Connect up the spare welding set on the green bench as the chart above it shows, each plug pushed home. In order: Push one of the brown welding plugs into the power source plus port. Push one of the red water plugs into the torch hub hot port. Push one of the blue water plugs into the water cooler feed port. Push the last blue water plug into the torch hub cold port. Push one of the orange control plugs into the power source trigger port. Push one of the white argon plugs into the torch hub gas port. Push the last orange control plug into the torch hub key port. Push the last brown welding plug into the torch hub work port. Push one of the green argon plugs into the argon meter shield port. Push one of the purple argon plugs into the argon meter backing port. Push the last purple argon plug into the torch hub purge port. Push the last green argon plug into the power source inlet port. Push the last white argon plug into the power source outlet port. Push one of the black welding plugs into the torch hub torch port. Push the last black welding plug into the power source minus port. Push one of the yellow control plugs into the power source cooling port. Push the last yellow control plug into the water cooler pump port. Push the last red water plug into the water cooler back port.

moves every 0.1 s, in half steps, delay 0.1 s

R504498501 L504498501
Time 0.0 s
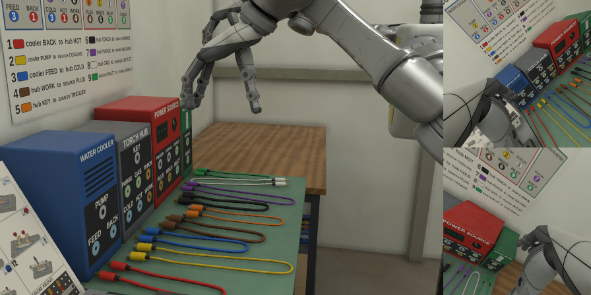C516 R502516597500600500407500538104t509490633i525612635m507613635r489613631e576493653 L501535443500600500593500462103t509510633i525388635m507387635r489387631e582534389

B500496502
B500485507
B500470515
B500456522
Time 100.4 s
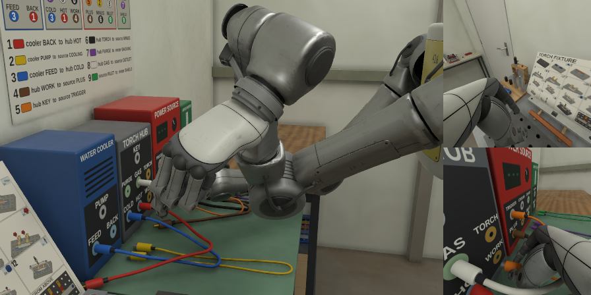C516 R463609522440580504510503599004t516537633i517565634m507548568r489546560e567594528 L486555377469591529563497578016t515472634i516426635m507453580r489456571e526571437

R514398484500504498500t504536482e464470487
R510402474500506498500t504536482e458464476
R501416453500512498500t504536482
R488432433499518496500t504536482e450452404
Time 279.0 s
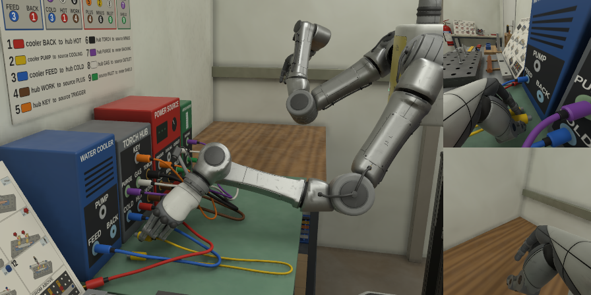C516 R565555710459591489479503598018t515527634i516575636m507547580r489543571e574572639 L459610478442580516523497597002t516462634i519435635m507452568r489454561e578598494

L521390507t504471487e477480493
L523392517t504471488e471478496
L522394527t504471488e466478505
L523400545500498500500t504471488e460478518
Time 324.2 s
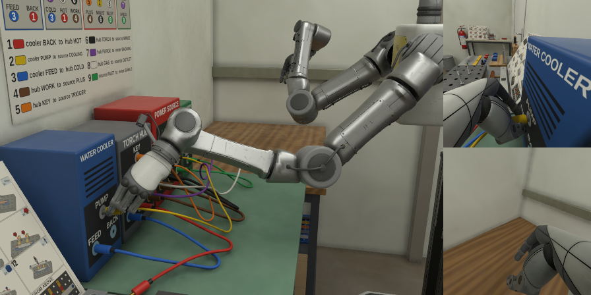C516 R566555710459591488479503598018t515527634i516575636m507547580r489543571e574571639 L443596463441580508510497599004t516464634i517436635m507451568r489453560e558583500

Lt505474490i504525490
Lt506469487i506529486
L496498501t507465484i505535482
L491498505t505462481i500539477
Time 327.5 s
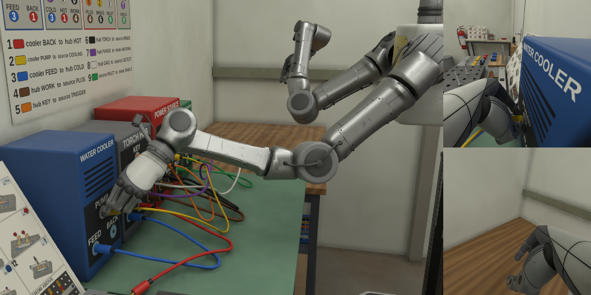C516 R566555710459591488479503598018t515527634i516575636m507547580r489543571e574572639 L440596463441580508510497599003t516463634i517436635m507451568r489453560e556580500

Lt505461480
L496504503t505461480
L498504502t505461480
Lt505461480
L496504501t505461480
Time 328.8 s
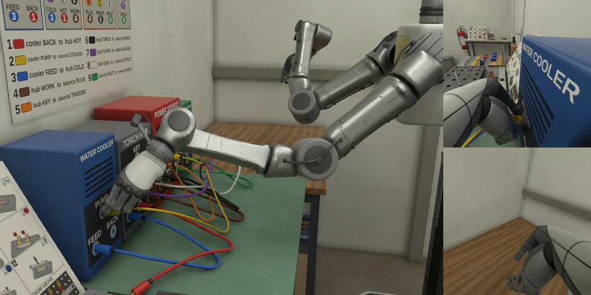C516 R566555710459590488479503598018t515527634i516575636m507547580r489543571e574572638 L440596463442581508510497599003t516464633i517436635m507451568r489453560e555579501

L492504501t505461481
L492504503t505461481
Lt505461481
Lt505461481
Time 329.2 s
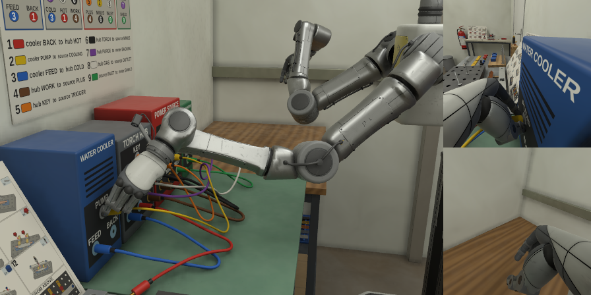C516 R566555710459591488479503598018t515527634i516575636m507547580r489543571e574572639 L440596463441581508510497599003t516463633i517436635m507451568r489453560e556580500

L490504503t505461480
L494506503t505461480
L498506502t505461481
Lt505461481
L496506503t505461481
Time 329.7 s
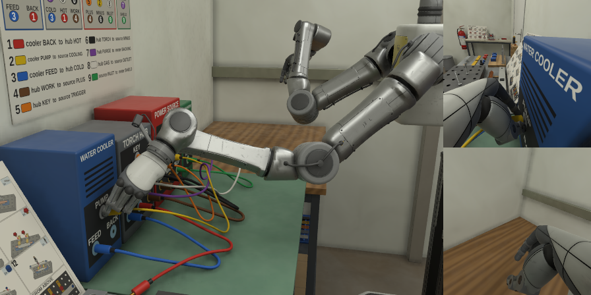C516 R566555710459591488479503598018t515527634i516575636m507547580r489543571e574572639 L440596463441580508510497599003t516463633i517436635m507451568r489453560e556581500

L490506503t505461481
L484506504t505461481
L479506505t505461481
L475506506t505461480
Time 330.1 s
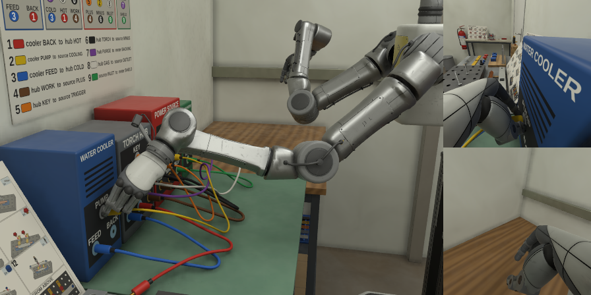C516 R566555710459590488479503598018t515527634i516575636m507547580r489543571e574572639 L440596463442581508510497599003t516464634i517436635m507451568r489453560e555579500

L475506506t505461480
L477506505t505461480
L484506504t505461481
L492506503t505461481
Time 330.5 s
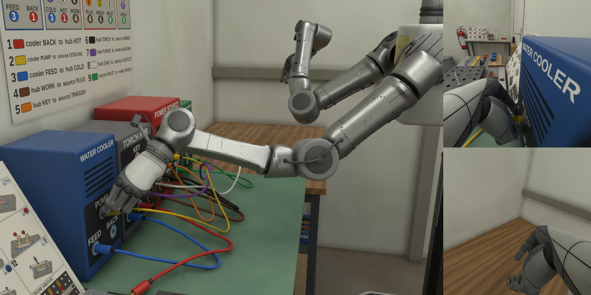C516 R566555710459590488479503598018t515527634i516575636m507547580r489543571e574572638 L440596463442581508510497599003t516464633i517436635m507451568r489453560e555579500

L494506503t505461481
L492506503t505461481
Lt505461481
Lt505461481
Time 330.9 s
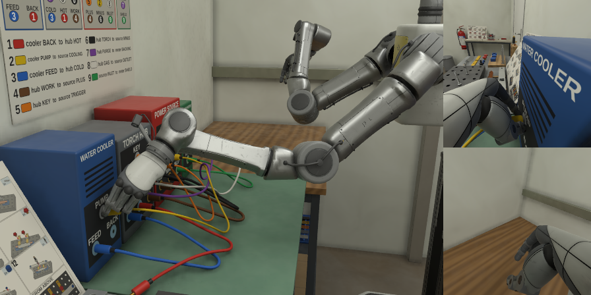C516 R566555710459591488479503598018t515527634i516575636m507547580r489543571e574572639 L440596463441580508510497599003t516464633i517436635m507451568r489453560e556580500

Lt505461481
L492504503t505461481
L496502503t505461481
L500502502t505461481
L502500502t505461481
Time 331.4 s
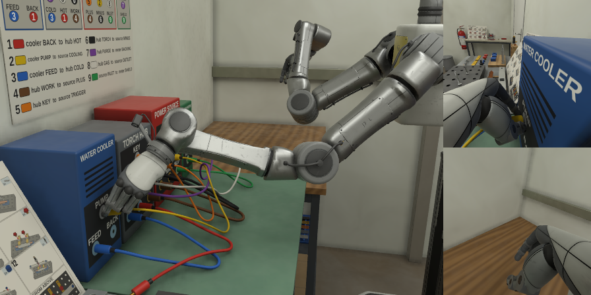C516 R566555710459591488479503598018t515527634i516575636m507547580r489543571e574572639 L440596463441580508510497599003t516464633i517436635m507451568r489453560e556581500

Lt505461481
Lt505461481
Lt505461481
Lt505461481
Lt505461481
L504498501t505461481
L506498499t505461481
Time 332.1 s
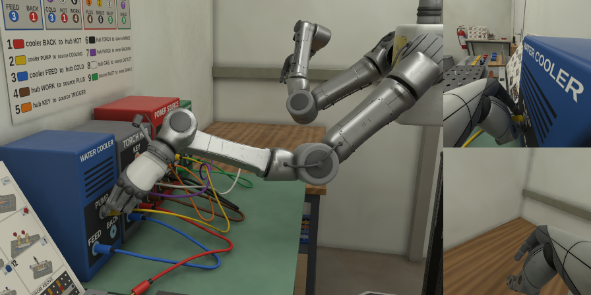C516 R566555710459591489479503598018t515527634i516575636m507547580r489543571e574572639 L440596463441580508510497599003t516463633i517436635m507451568r489453560e556581500

Lt504464483i507537480
Lt504470488i506531486r500500499
Lt504466485i506534483
Lt505462482i508537480
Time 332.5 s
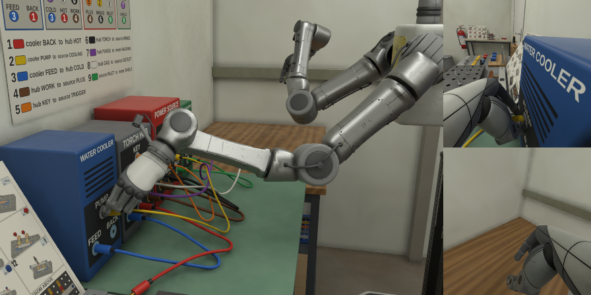C516 R565555710459591489479503598018t515527634i516575636m507547580r489543571e574571639 L441596463441580509510497599004t516464634i517436635m507451568r489453560e557581500

Lt505460480i508539478
L518500499t505460480r500500501
L540504494t505461480
L549526501500494500500t505461481
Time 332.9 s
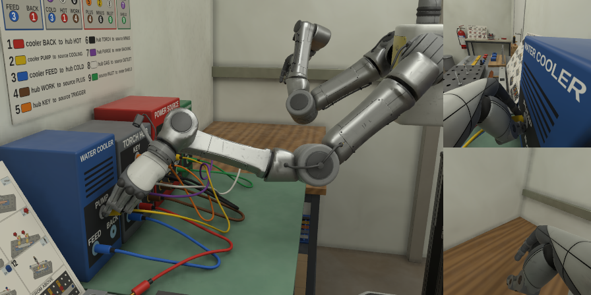C516 R565555710459591488479503598018t515527634i516575636m507547580r489543571e574572639 L443596463441580508510497599003t516464634i517436635m507451568r489453560e559584499

L543556516500488500500t505461481
L529578530500484500500t505461481
L517584534500484500500t505461481
L509580533500484500500t504468486i506533484r500500499e506510527
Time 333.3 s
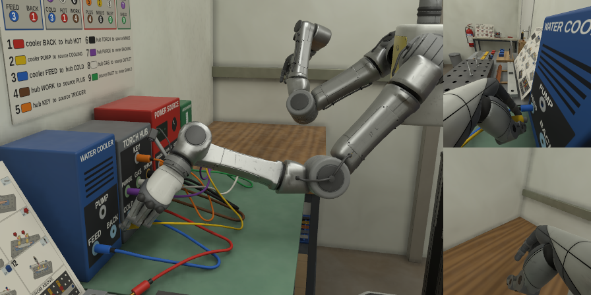C516 R566555710459591489479503598018t515527634i516575636m507547580r489543571e574571639 L450609466440580503501497600003t516464634i517436635m507451568r489453560e565591504

L500572530500486500500t503476491i505526489m500499498r500500498
L497554521500490500500t502482494i503519493m500500499r500500499
L497538510t502482494
L500520502t501491497i502509497
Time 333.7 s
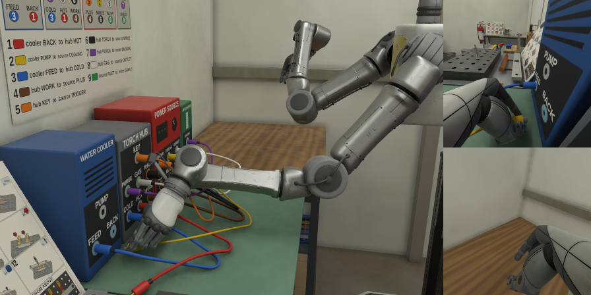C516 R565555710459591488479503598018t515527634i516575636m507547580r489543571e574571639 L450623471441580498492497600005t516465634i517436635m507451566r489453559e565592508

Lt500499500i499500500m500500501
Lt500500499i499500500
Lt500500499i500499500
hold
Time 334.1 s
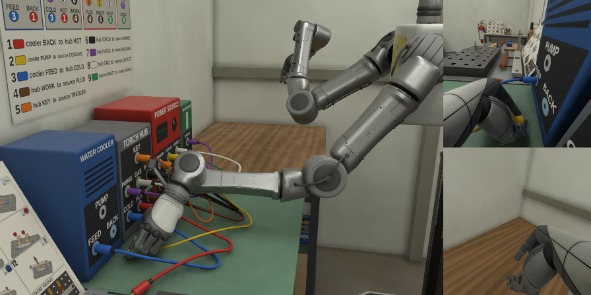C516 R566555710459591488479503598018t515527634i516575636m507547580r489543571e574571639 L450625471441580498492497600007t516466634i517434636m507451567r489453559e565592508

Lt500501500i500499499
Lt499505500i499495499m500500501r500501501
Lt499506501i499493500m500502504r500503506
Li499495500m500504506r500503507
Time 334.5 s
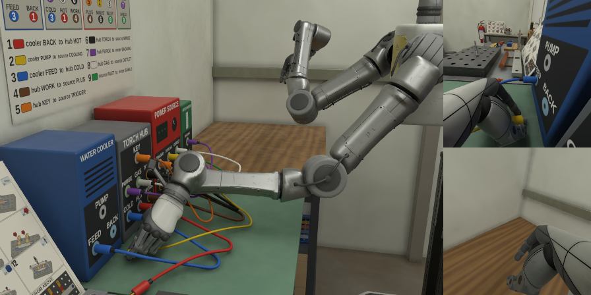C516 R565555710459591488479503598018t515527634i516575636m507547580r489543571e574571639 L450625471441581498492496600011t515469634i516431635m507451568r489453560e565592508

Lt500501500m500501505r500503507
L508496499500504498500t500499500m500500504r500501506
L516496498499510494500i500501500m500500503r500500505
L522498497499516492500m499500502
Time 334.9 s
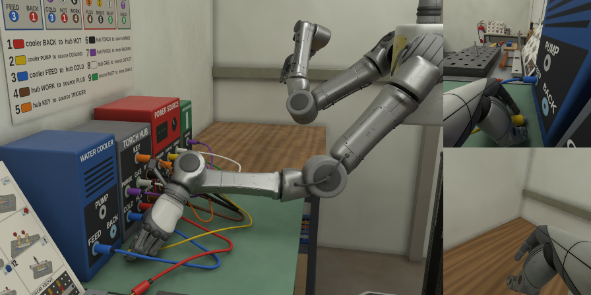C516 R565555710459591488479503598018t515527634i516575636m507547580r489543571e574571639 L451625471442581499494497600014t515471634i516427635m507453574r489457569e566593507

L522498497499518492500m499500502
L518496497499514494500m500500502
L510496501500506498500m500500502
Lm500500503
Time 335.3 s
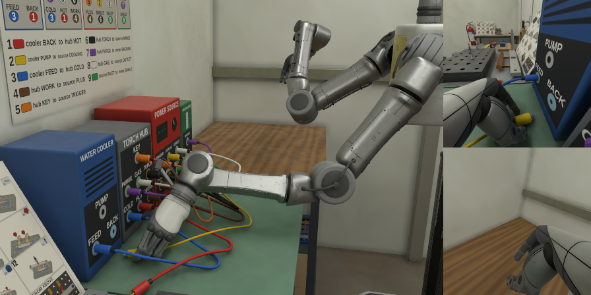C516 R566555710459591489479503598018t515527634i516575636m507547580r489543571e574571639 L454625470446584505505497600014t515471634i516427635m507454577r489456571e570595505

hold
Lm500499502
L500498500
L498496502m500499501
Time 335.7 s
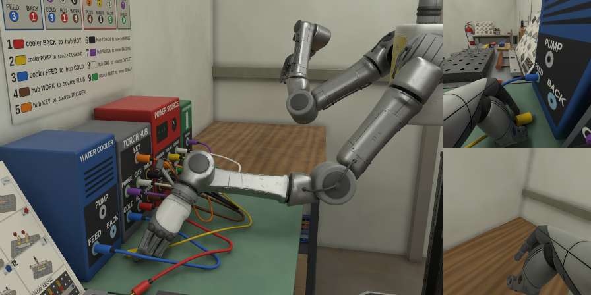C516 R565555710459591488479503598018t515527634i516575636m507547580r489543571e574571639 L454625470446584505505497600014t515471634i516428635m507454579r489456571e570595505

L498496502t500497500i500504500
Lt501495500i501505500
hold
Lt501496500i501505500
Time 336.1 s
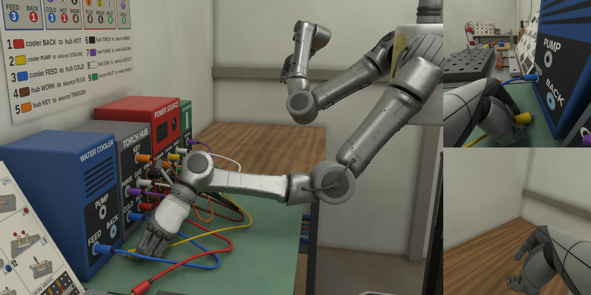C516 R565555710459591488479503598018t515527634i516575636m507547580r489543571e574571639 L454625471446584505505497600008t516467634i517432635m507453580r489456571e569595505

Lt501496500i500504500
Lt500501500i500502500
Lt501486496i502514495m500500499r500500499
Lt503473489i505526488m500500497r500500497
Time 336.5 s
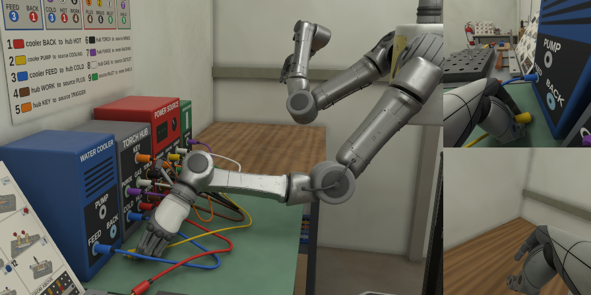C516 R565555710459591488479503598018t515527634i516575636m507547580r489543571e574571639 L454625470446584505505497600005t516466634i517435635m507453580r489456571e569595505

Lt504463483i506534483m500500496
Lt504464483i506532483r500500497
Lt504464483i507533483m500500497r500500497
Lt504465484m500500497r500500497
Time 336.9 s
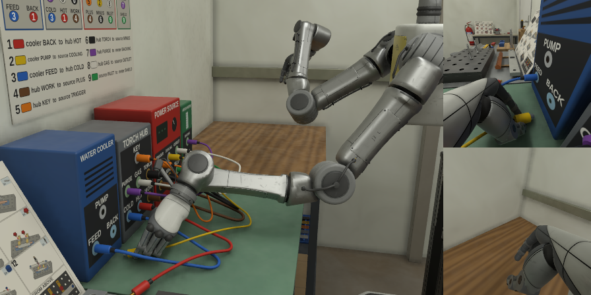C516 R565555710459591488479503598018t515527634i516575636m507547580r489543571e574571639 L454625470446584505505497600003t516464634i518436635m507453575r489456567e569595505

Lt504465484m500500497r500500497
Lt504465483m500500497r500499497
Lt504465483m500500497r500499497
L508480501t504465483m500500497r500499497
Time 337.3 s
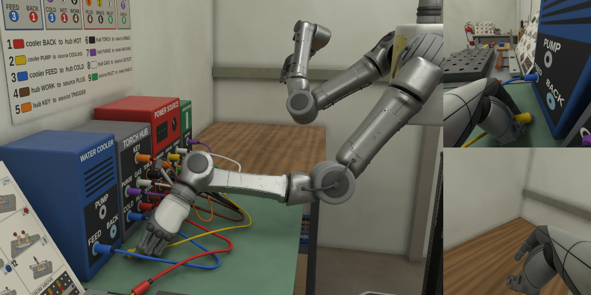C516 R565555710459591488479503598018t515527634i516575636m507547580r489543571e574571639 L454625471446584505505497600003t516464634i517436635m507453572r489455563e569595505

L518454501t504465484m500500497r500499498
L517430491500504498500t504465484m500499497r500499498
L506416475500512498500t504465484r500498499
L494408460499518496500t504465484e476472459
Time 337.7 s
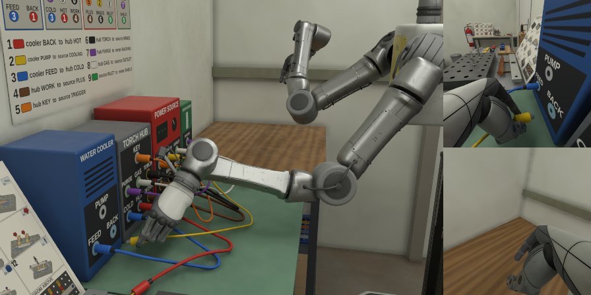C516 R566555710459591488479503598018t515527634i516575636m507547580r489543571e574571639 L456613468446584507508497600003t516464634i517436635m507452568r489454560e569594503

L490406457499520494500t504465484e471462452
L479422465499518496500t504465484
L467450479500512498500t504465484
L470476490500506498500t504465484
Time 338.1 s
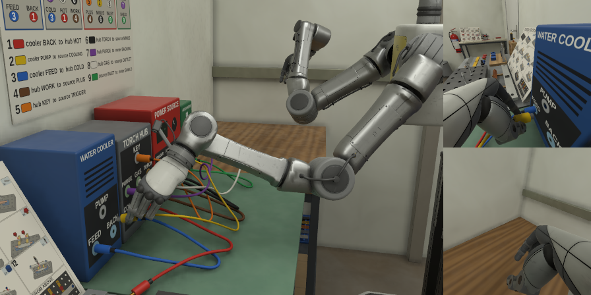C516 R566555710459591489479503598018t515527634i516575636m507547580r489543571e574571639 L451598461450586513520497598003t516464634i517436635m507452568r489453560e563586495

Lt504465484
Lt504465484
Lt504465484
Lt504465484
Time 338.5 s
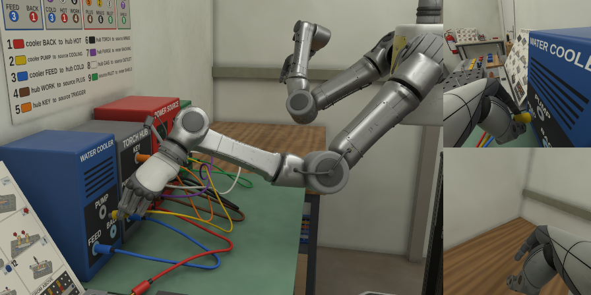C516 R565555710459591489479503598018t515527634i516575636m507547580r489543571e574571639 L449597461450586513521497598003t516464634i517436635m507452568r489453560e561585495

Lt504465484
Lt504465484
Lt503465484
L500496502501502506500t503465484
L498498502505506518500t503465484
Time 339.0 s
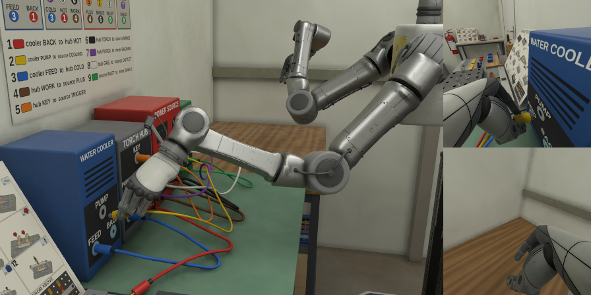C516 R565555710459591488479503598018t515527634i516575636m507547580r489543571e574571639 L449597461448584514522497597003t516464634i517436635m507452568r489453560e562585495

L496500503506510525500t503465484
L494500503506510529500t503465484
L497500505505508523500t503465484
L500500502504504514500t503465484
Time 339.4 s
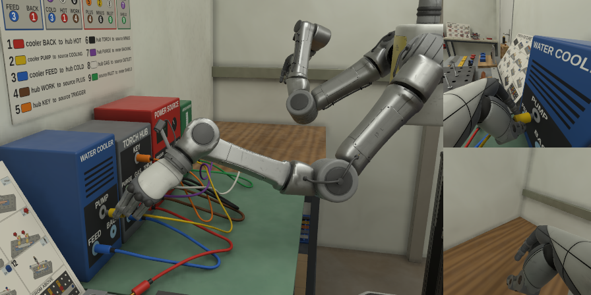C516 R566555710459591489479503598018t515527634i516575636m507547580r489543571e574571639 L447597462436574521528498596003t516464634i517436635m507452568r489453560e568590494

Lt503465484
L502496502t503465484
Lt503465484
Lt503465484
Lt503465484
L500498500t503465484
L496498501t503465484
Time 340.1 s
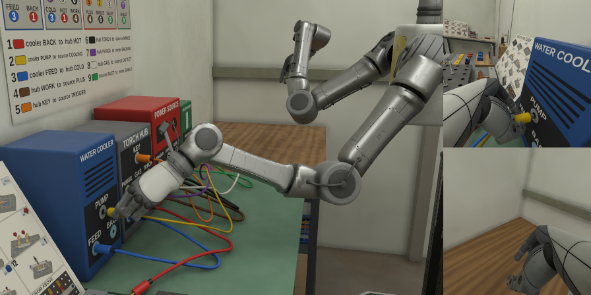C516 R565555710459591489479503598018t515527634i516575636m507547580r489543571e574571639 L447597462435573521529498596003t516464634i517436635m507452568r489453560e568591494

L492496503t503465484
L492496503t503465484
Lt503465484
L498496502t503465483
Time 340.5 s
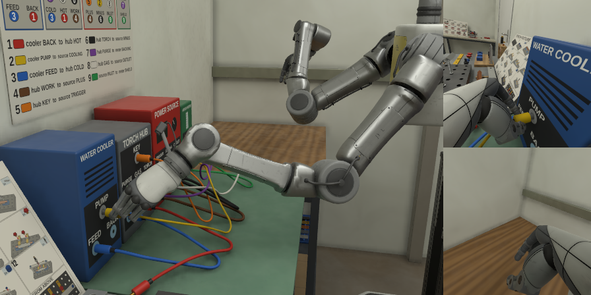C516 R565555710459591489479503598018t515527634i516575636m507547580r489543571e574571639 L445597462435573521529498596003t516464634i517436635m507452568r489453560e567590494

Lt503465483
Lt503465483
Lt503463482i507535481
L498496502t503462481i507536480
L495496505t503462481
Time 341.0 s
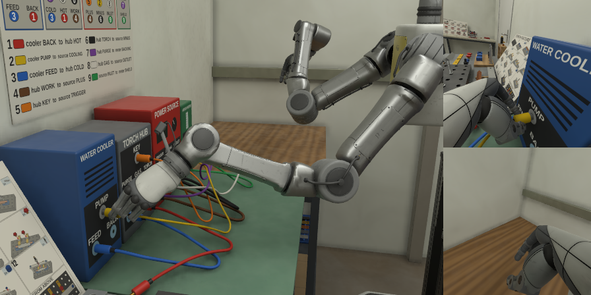C516 R566555710459591489479503598018t515527634i516575636m507547580r489543571e574572639 L445597462435573521529498596003t516463634i517436635m507452568r489453560e567589494

L491496505t503462481
L487498506t503462481
L485498508t503462481
L483498509t503462481
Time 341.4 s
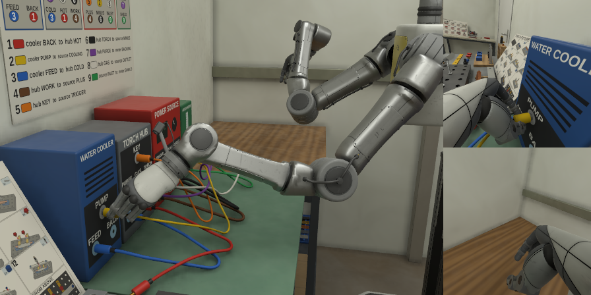C516 R566555710459591488479503598018t515527634i516575636m507547580r489543571e574572639 L444597462435573521529498596003t516463634i518436635m507452568r489453560e565588495

L483500507t503462481
L491498505t505462481i507536480
L497496505t505462481
L503496504t505462481
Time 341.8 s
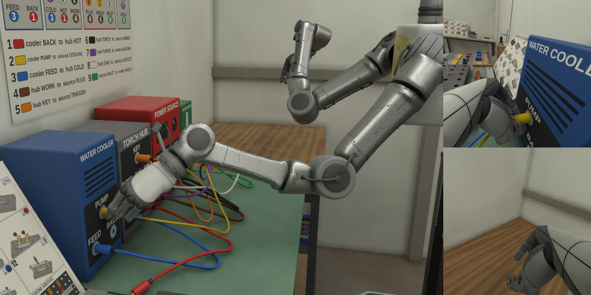C516 R566555710459591488479503598018t515527634i516575636m507547580r489543571e574572639 L443597462435573521529498596003t516464634i517436635m507452568r489453560e565588495

L503496504t505462481
Lt505462481
Lt505462481
L501496504t505462481
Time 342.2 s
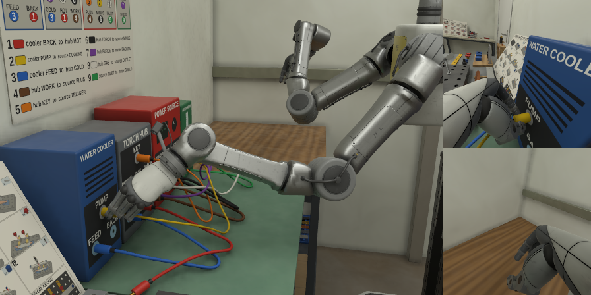C516 R565555710459591489479503598018t515527634i516575636m507547580r489543571e574572639 L443597462435573521529498596003t516463634i517436635m507452568r489453560e565588495

Lt503469486i506530485
Lt501487496i502512496
Lt500501500i500499500
hold
Lt500501500
Li500501500
